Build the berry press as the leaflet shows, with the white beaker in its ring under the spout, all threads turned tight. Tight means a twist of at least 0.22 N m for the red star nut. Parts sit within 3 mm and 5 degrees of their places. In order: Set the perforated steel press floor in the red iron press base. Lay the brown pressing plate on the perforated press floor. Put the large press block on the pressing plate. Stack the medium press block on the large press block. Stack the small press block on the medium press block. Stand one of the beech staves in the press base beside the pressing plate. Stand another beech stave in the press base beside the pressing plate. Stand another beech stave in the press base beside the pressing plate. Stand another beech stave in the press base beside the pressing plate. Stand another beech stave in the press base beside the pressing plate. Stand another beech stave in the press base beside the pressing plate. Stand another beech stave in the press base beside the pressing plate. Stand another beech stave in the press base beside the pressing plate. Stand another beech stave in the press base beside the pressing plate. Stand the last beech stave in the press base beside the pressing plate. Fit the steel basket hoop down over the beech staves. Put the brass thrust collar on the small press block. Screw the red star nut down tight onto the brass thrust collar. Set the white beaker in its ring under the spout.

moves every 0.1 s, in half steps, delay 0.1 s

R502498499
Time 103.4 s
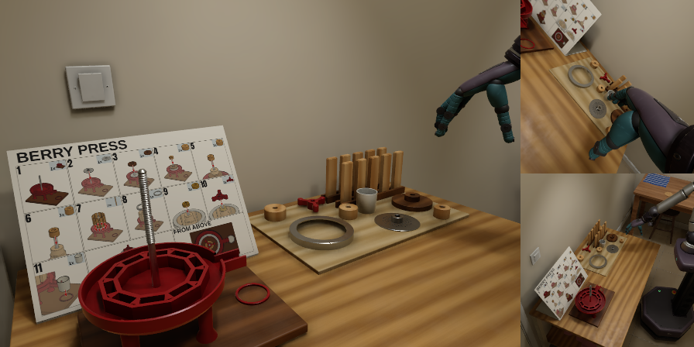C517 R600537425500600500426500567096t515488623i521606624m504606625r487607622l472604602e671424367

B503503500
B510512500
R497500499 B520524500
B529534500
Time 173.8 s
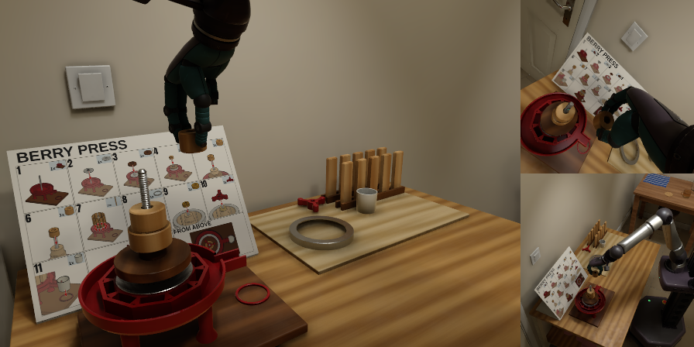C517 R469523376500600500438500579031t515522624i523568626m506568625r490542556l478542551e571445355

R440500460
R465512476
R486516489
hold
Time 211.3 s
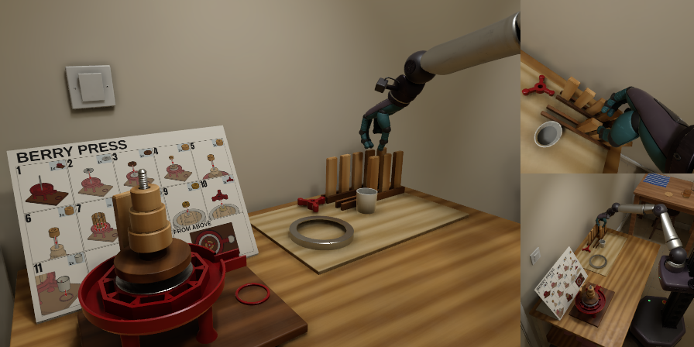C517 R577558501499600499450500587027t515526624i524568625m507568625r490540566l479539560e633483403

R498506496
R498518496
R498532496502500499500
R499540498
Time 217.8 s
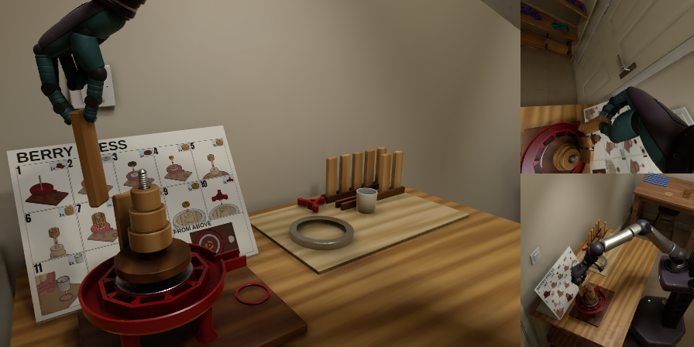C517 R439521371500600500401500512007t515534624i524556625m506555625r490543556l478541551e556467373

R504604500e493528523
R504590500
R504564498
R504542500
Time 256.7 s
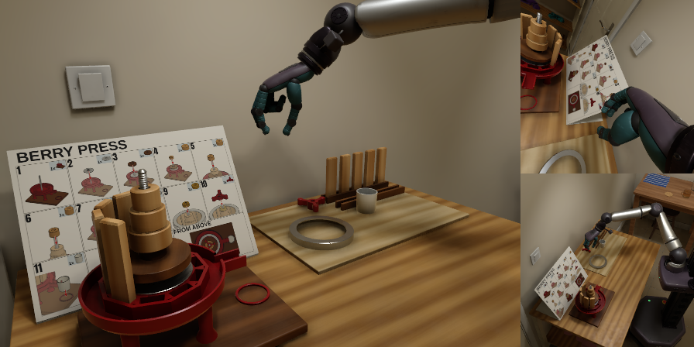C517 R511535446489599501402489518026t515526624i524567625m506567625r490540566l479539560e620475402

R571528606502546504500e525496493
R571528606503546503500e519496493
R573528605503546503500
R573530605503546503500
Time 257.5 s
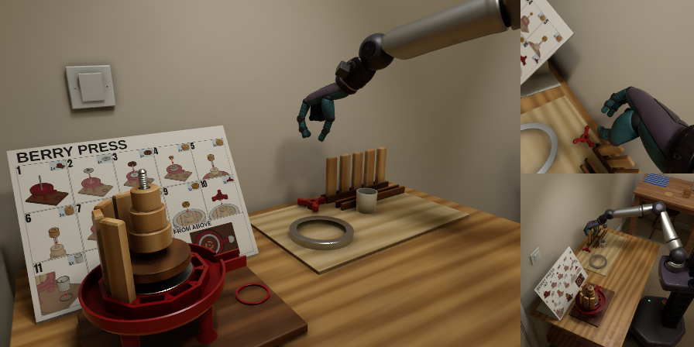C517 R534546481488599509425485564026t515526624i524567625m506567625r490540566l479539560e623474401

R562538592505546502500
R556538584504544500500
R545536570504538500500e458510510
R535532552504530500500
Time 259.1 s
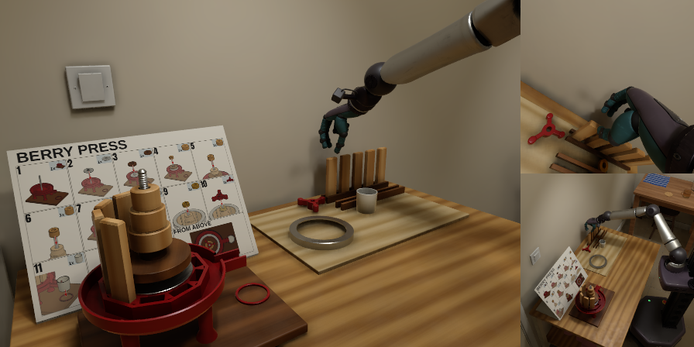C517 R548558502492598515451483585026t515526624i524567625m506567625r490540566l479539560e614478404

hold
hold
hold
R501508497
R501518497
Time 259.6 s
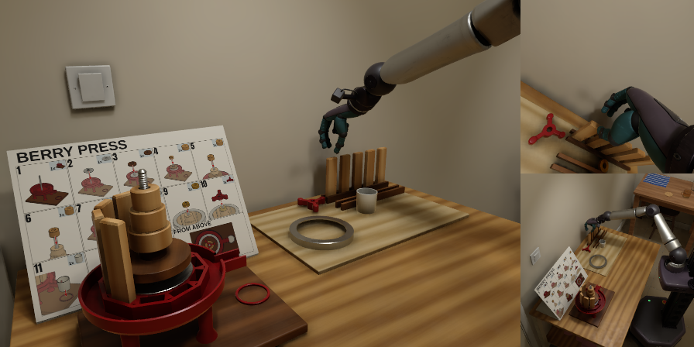C517 R548559502492598515451483585026t515526624i524567625m506567625r490540566l479539560e613478404

R502534495
R502540495501502502500
R502538495
R500528496
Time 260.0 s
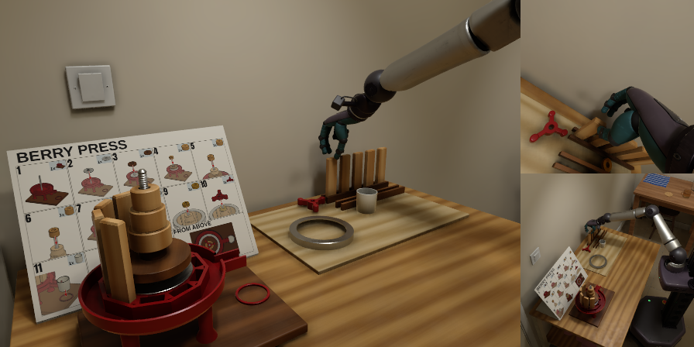C517 R548565502491598515451482586026t515526624i524567625m506567625r490540566l479539560e612480405

R498516496
hold
R501500497
hold
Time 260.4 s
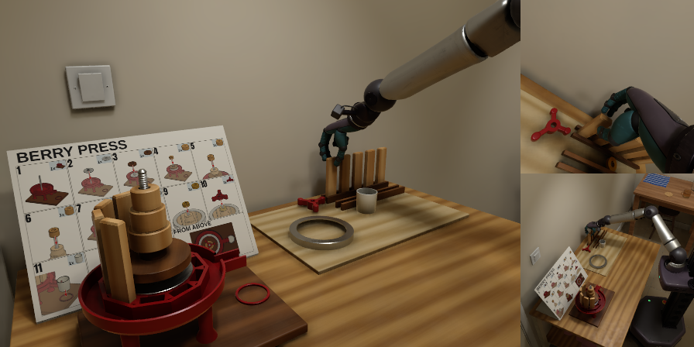C517 R548568502491598516452482586026t515526624i524567625m506567625r490540566l479539560e612481406

R501498497
Rt500505500i500496500m500495500
hold
Rt500505500i500496500m500495500
Rt500505500i500496500m500495500
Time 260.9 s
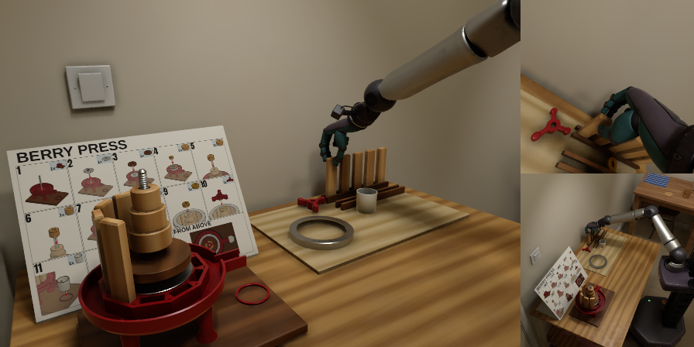C517 R548568502491598516452482586017t515531624i524563625m506562625r490540566l479539560e612481406

Rt500504500i500496500m500495500
Rt500504500i500496500m500495500
Rt500505500i500495500m500496500
Rt500501500i500497500m500499500
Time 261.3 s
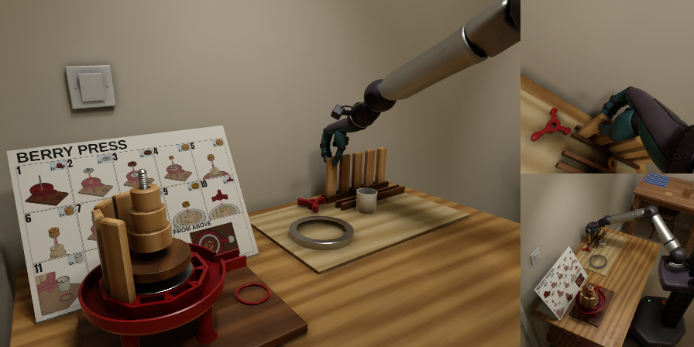C517 R548568502491598516452482586010t516534625i524559625m506558626r490540566l479539560e612481406

Rt500508497i499498499m500496498r500500499l500500499
Rt501515494i499495497m499493496r500500497l500500497
R501496497t502520492i498493497m499491495l501500497
R501482497i499492497r500500497
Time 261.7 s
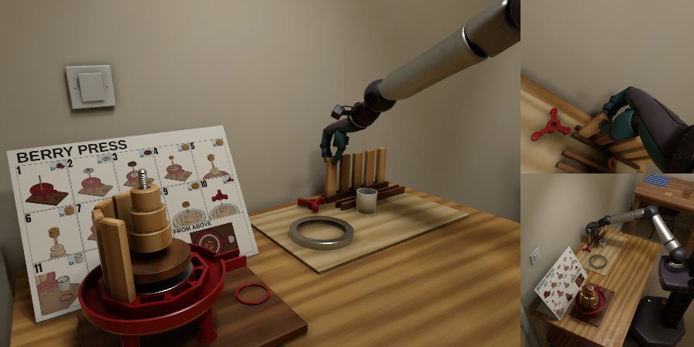C517 R548568502491598515452482586007t516536624i523559625m506558625r490540564l479539557e612481406

R501464497i499491497m500490495r500500497l501501497
R497438495i499491497
R494418487r500500497
R481404464500502500500t501518493r500501497l500500498
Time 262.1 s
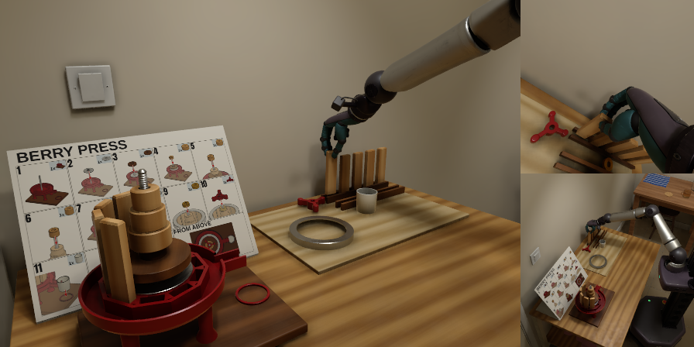C517 R547557501491598516452482586007t516536624i524558625m507557625r490540560l479540555e613477403

R469400442
R454404420499504498500i498492497m499491496r500501497l500500498
R449412407499506498500e462410427
R445422400497508499500
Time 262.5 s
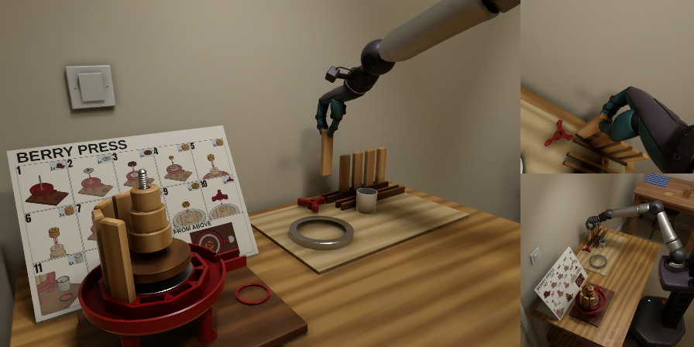C517 R539541487492598516454482587007t516536624i523558625m507557625r490541557l479540552e608461393

R445428395r499501499l500501499
R443434394497506499500
R441438391499506498500
R438442390499508498500r500502499l500501499
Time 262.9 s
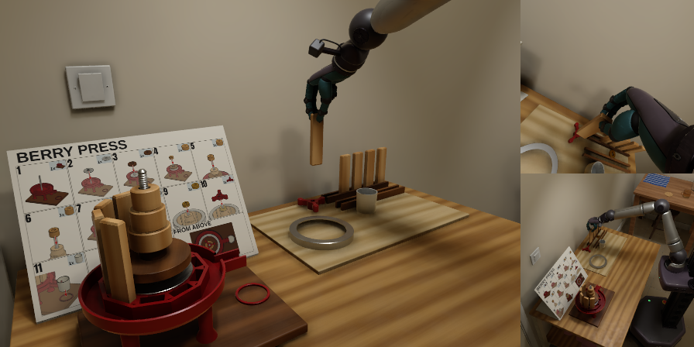C517 R529529469493599515458483589007t516536624i523558625m507557625r490542556l478541552e600448378

R438444390500506500500
R438448390498506501500
R439452387498506501500e482470431
R438454385497506499500
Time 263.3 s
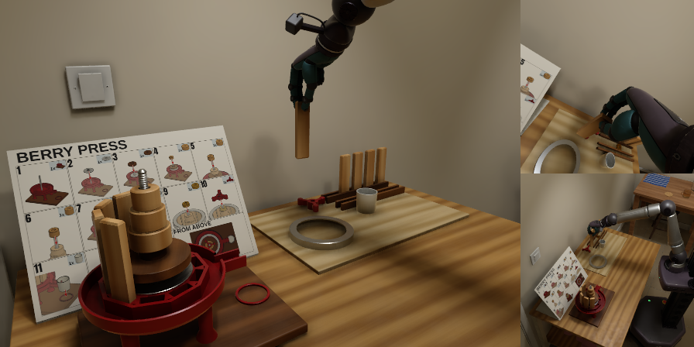C517 R519521451493599515461483591007t516536624i523558625m507557625r490543556l478542551e595440363

R438458385497506499500
R437460386499506498500
R436462384499506498500
R436464384499506498500
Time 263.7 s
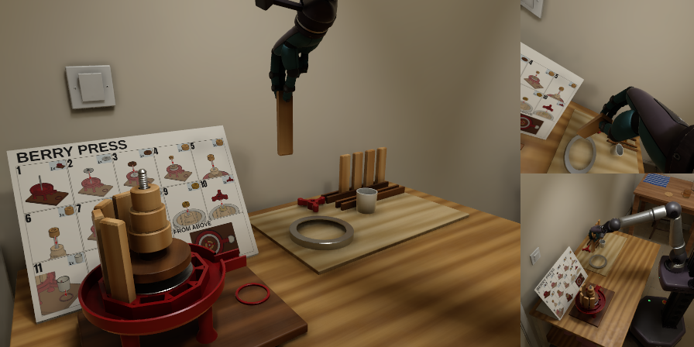C517 R507514431494599515464484592007t516536624i523558625m507557625r490543556l478542551e592437353

R436468384498506501500
R436472384498508501500
R436476384
R437480382497506499500e471504489
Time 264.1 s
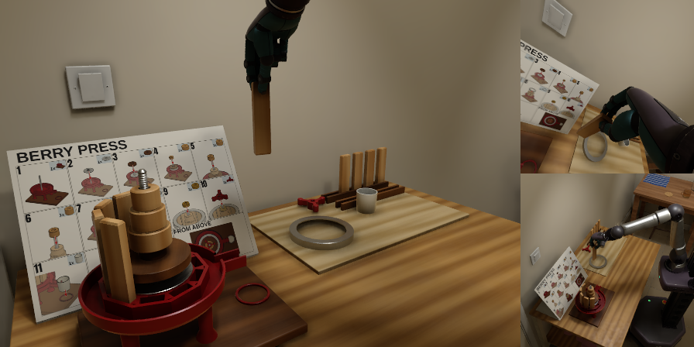C517 R495509410495599514468485594007t516536624i523558625m507557625r490543556l478542551e589436347

R437484382497506499500e464508494
R437488382497508499500e456512496
R435492382500508500500e448514493
R434500381500506500500
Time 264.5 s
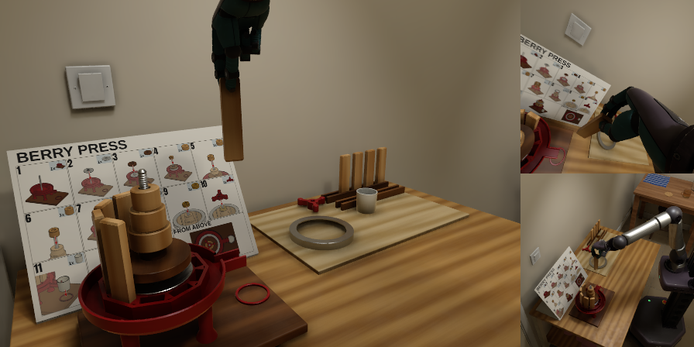C517 R482507387496599514473486595007t516536624i523558625m507557625r490543556l478542551e582438346

R435506382500506500500
R438518383498506501500t500518494
R439528387497508499500
R441546391497508499500
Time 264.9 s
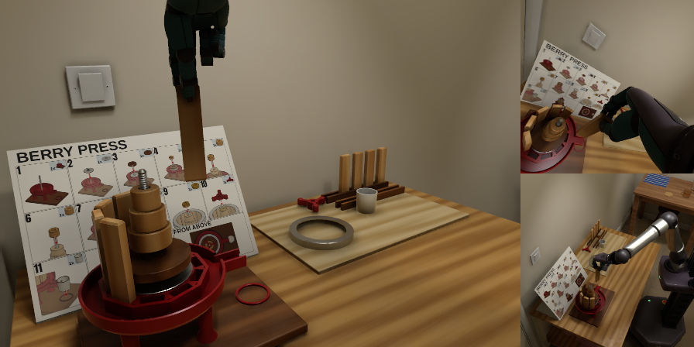C517 R472510369496599513476486596007t515536624i523558625m507557625r490543556l478542551e569442343

R447564399
R455586417498504501500e424548482
R469598437500504500500e432548487
R482598462
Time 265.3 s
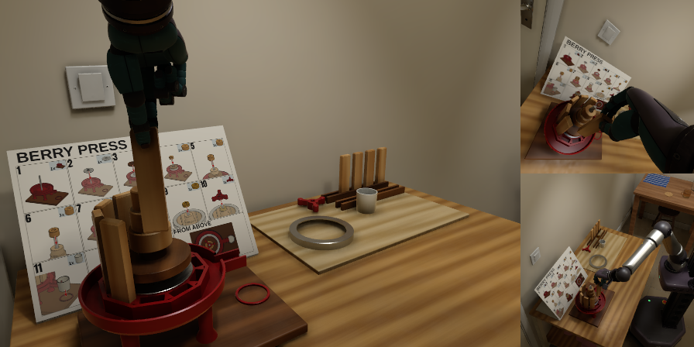C517 R463524353497599512480487597007t515536624i523558625m507557625r490543556l478542551e556450339

R493588481
R499566494
R503546497
R503524501
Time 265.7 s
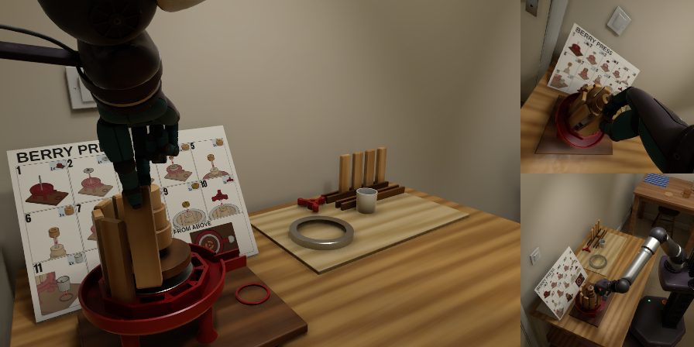C517 R461537350498599513480487597007t515536624i523558625m507557625r490543556l478542551e550455338

hold
R503500501
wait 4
R505498502
hold
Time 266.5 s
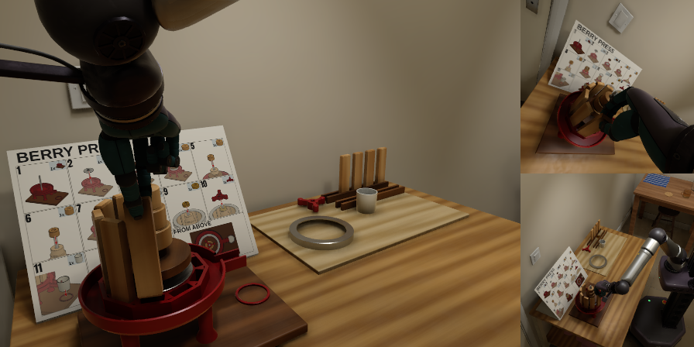C517 R461539351498599513480487597007t515536624i523558625m507557625r490543556l478542551e550455338

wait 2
R503496501
hold
R503498501
R503500505499498503500
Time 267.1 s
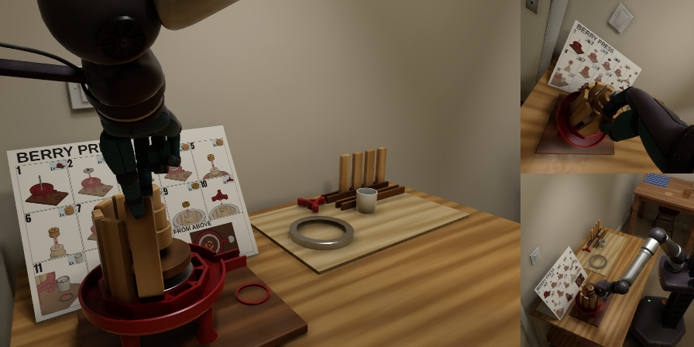C517 R462538351498599513480487597007t515536624i523558625m507557625r490543556l478542551e550455338

R502502510499496503500
R501502513499494503500
R501504511499494503500
R501506511
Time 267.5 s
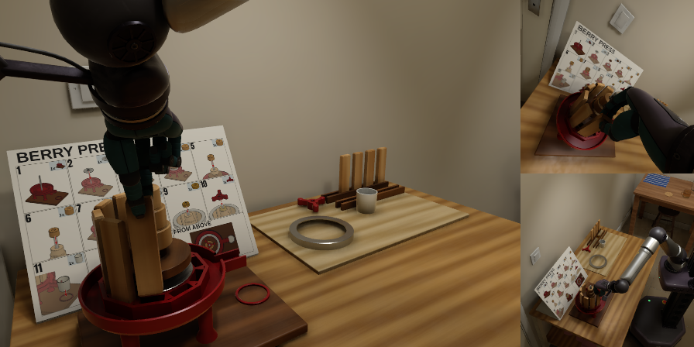C517 R461539353496599512477487597007t515536624i523558625m507557625r490543556l478542551e551454340

R501508506498498501500
R502510504
R504512500
R504512500
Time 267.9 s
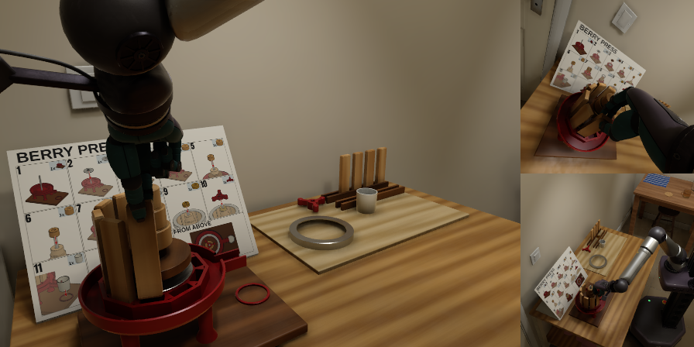C517 R461542353496599511477488597007t515536624i523558625m507557625r490543556l478542551e551455340

R504512500
R502512499
R502512499
R502512499
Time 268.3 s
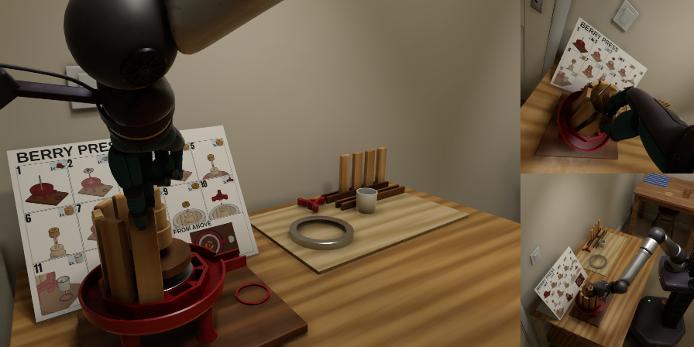C517 R461544353496599511477488596007t515536624i523558625m507557625r490543556l478542551e550456340

R503512501
R504512500
R504512500
hold
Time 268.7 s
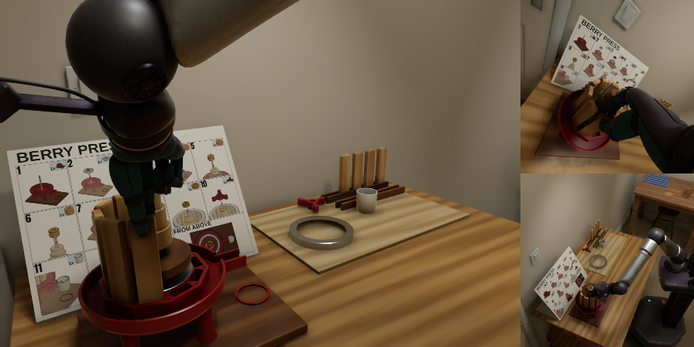C517 R461546353496599511477488597007t515536624i523558625m507557625r490543556l478542551e549456340

Ri499493498m499490496
hold
hold
R503500501t500509497i500496499m500495498
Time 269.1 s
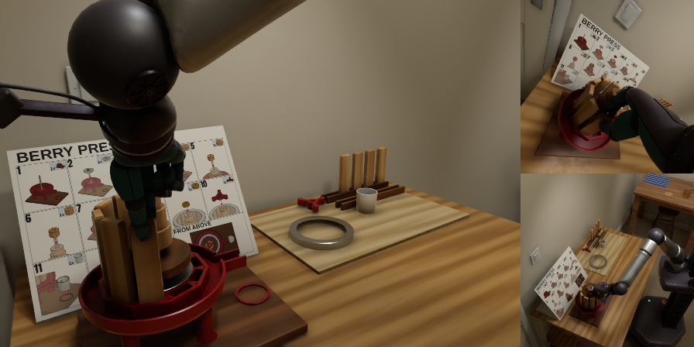C517 R461547353496599511477488596007t515536624i523558625m506557625r490543556l478542551e549457340

Rt500501500i500500499m501500500
R503486501t500498500i500502500m500502500
R503468501t500496500i500505500m500504500
R503440501t500492499i500509500m500509499r500499502l500499501e520484504
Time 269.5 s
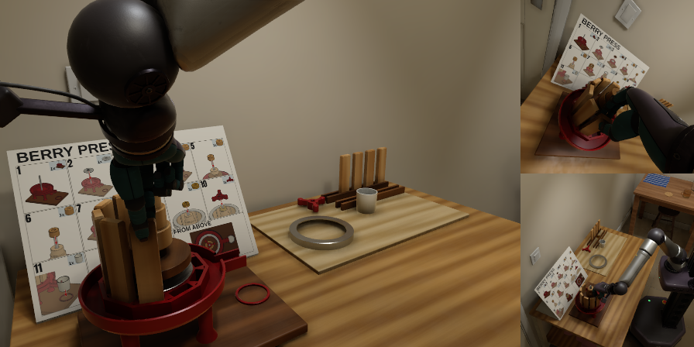C517 R461545353496599511477488596012t515533625i523561625m507560625r490543556l478542551e549456340

R505422502t500492500m500509500r500496504l501497503e525478506
R513418514t500495500i500504500m500506500r500499505l500499504e535472508
R524426533500498500500r500499503l501499503e543468511
R541440560500496500500r500501505l500501504e555462519
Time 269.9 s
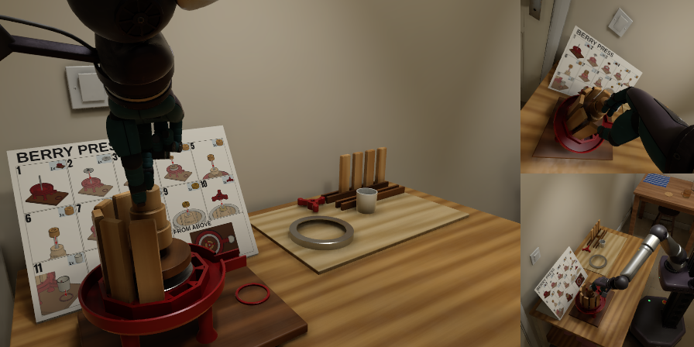C517 R463532356495599511476488596026t515526624i524567625m507568625r490541560l478540554e555451341

R554454585503494501500l501499505e567460526
R566468602503494501500
R572480608502494499500r500500502
R573488612500494500500
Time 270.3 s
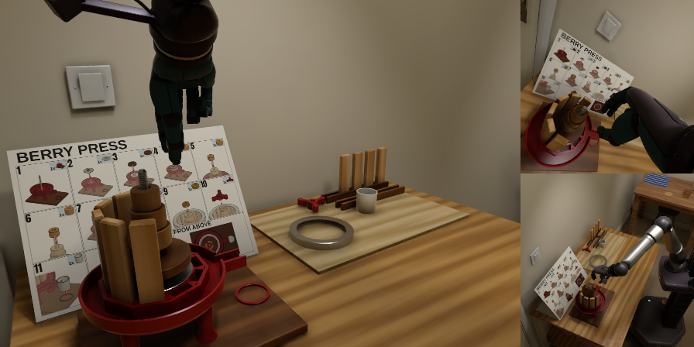C517 R473525372495599512473487595026t515526624i523567625m507568625r490541564l479539559e568444346

R573496612500494500500r500499501
R573502612r500499501
R573504612503494501500
R573506612503494501500
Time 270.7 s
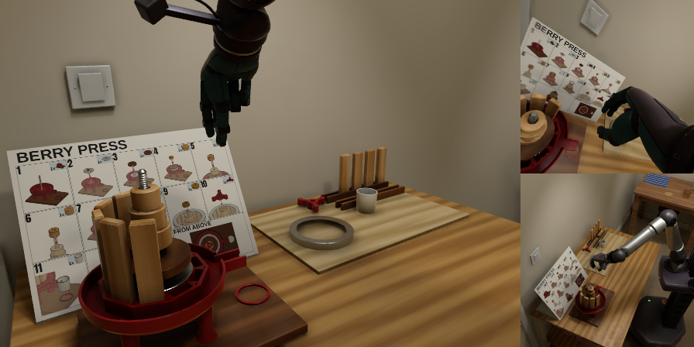C517 R487526394494599512469487594026t515526624i523567625m507568625r490540566l479539559e578440348

R575508611503494501500
R575512611502496499500e537494523
R573514612502494499500
R573516612
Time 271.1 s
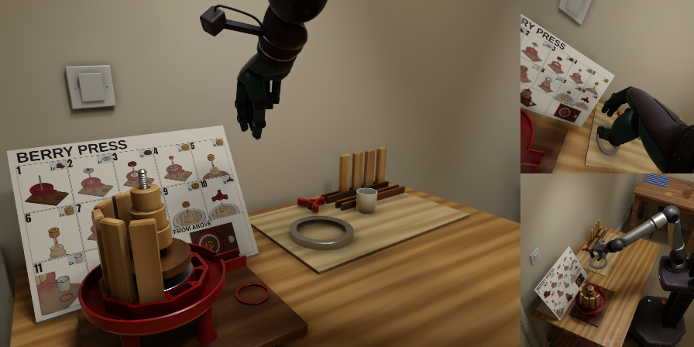C517 R498528412494599513466486593026t515526624i523567625m507568625r490540566l479539559e585438352

R572518610501494502500
R572518610501494502500
R572520610
R573520612503496501500
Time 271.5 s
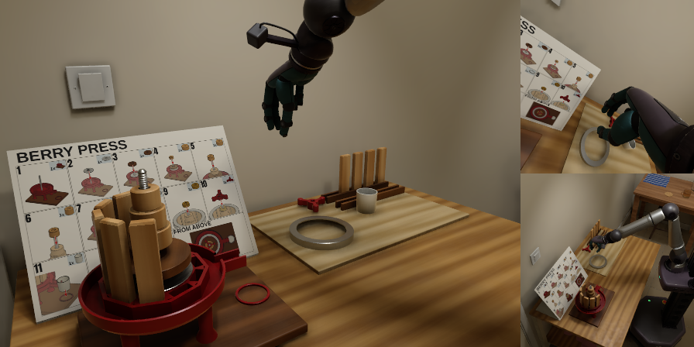C517 R512532434493599513463485592026t515526624i523567625m507568625r490540566l479539559e589439357

R571522611503496501500e523518555
R571524611503494501500
R572526608502494499500
R572526608503494501500
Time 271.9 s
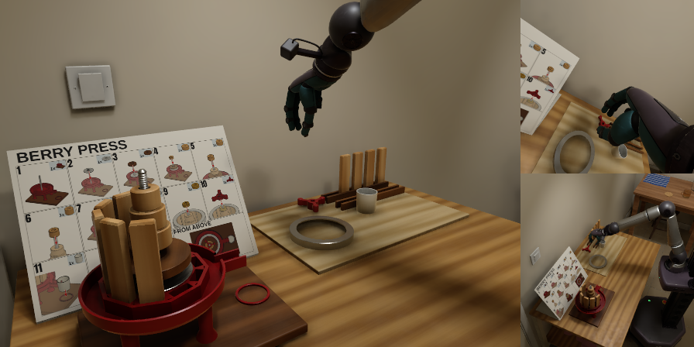C517 R524536454493599514459485590026t515526624i523567625m507568625r490540566l479539559e594443367

R572526608501494502500
R572528608501494502500
R572530608
R570530609503496501500
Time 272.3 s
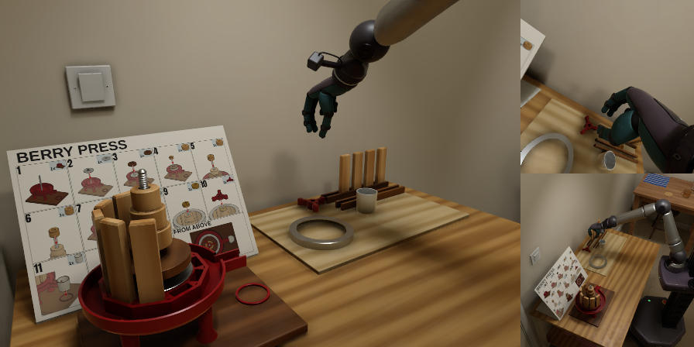C517 R535541471492599514457484589026t515526624i523567625m507568625r490540566l479539559e603450381

R569532607503494501500e571574582
R569534607503494501500e574584580
R570538604503494501500e573594577
R566540602503494501500e562600568
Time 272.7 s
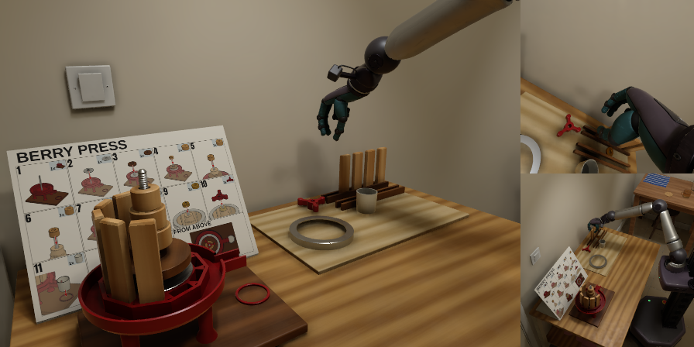C517 R547547490492599514454484587026t515526624i523567625m507568625r490540566l479539559e615465395

R564542596e553604562
R555540581503496501500
R543536564503496501500
R528530542
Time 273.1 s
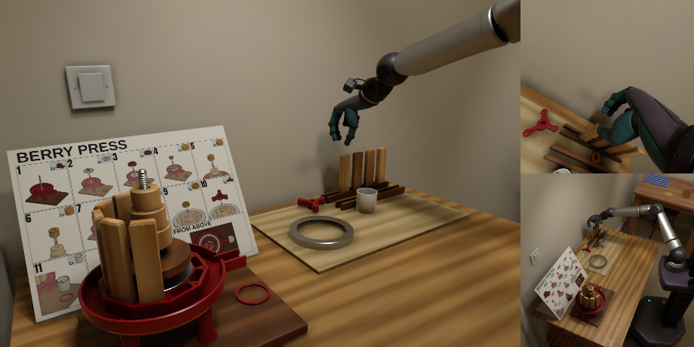C517 R557556507491598515451483585026t515526624i523567625m507568625r490540566l479539559e623482405

R517526523
R509514509
hold
hold
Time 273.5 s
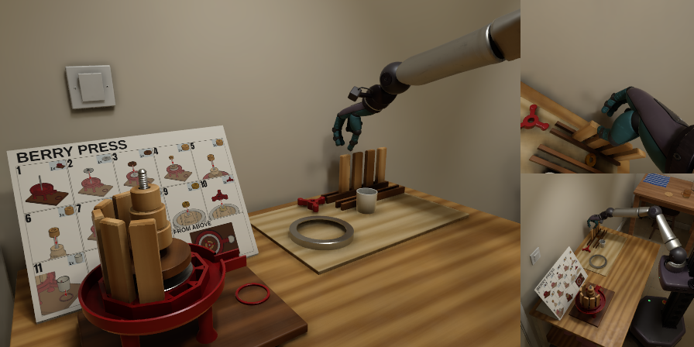C517 R559558509491598515451482585026t515526624i523567625m507568625r490540566l479539559e624486407

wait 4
R498498496
R497498495
hold
hold
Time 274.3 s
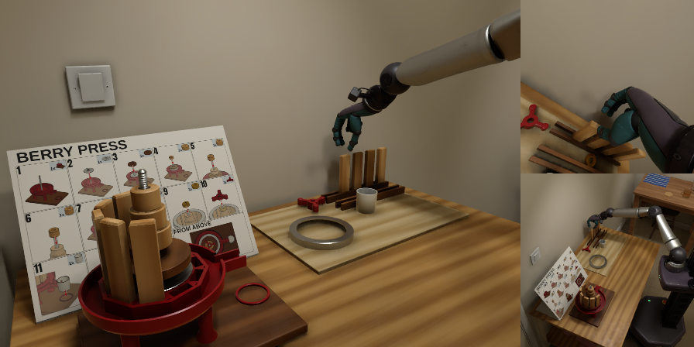C517 R558558509491598515451482585026t515526624i523567625m507568625r490540566l479539559e624486407

hold
R498506496
R500518496
R500532496
R502540495
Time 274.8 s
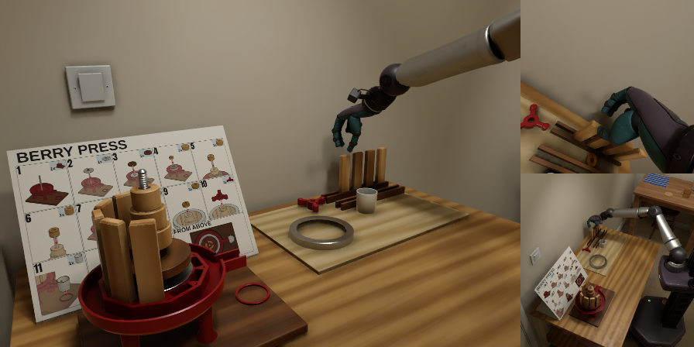C517 R558561508491598515451482585026t515526624i523567625m507568625r490540566l479539559e624487407

R500538496500502500500
R500530496
R500516496
hold
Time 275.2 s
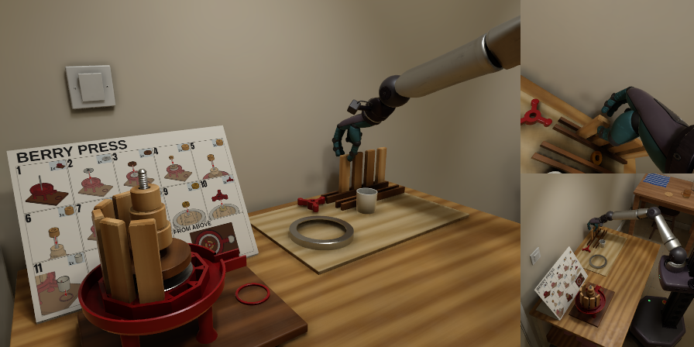C517 R558567508491598515451482586026t515526624i523567625m507568625r490540566l479539559e623489408

hold
hold
hold
Rt500505500i500497500m500495500
hold
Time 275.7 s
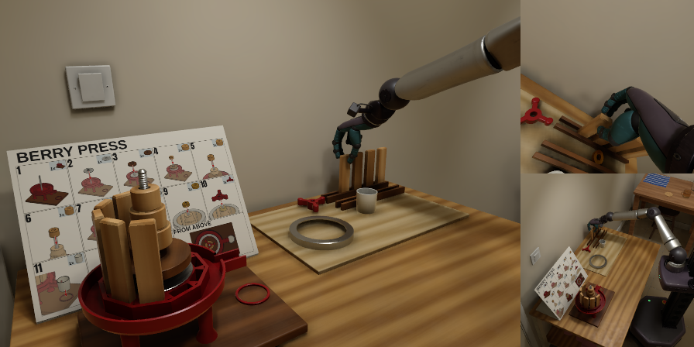C517 R559568508491598515451482586025t515527624i524567625m507567625r490540566l479539559e623489408

Ri500497500m500495500
Rt500504500i500496500m500495500
Rt500504500m500495500
Rt500504500i500496500m500495500
